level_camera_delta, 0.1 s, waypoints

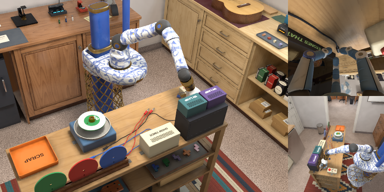R 405 1344 1516, 48 88 -6, 54 -23 81, 25, tips 0 -20 146, 17 10 146, -18 10 146. Base. Camera 1385, 3 64 76, 100 -5 0

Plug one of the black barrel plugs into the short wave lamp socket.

R503500501500500499499t500500500i501501500m500500500 B500500500
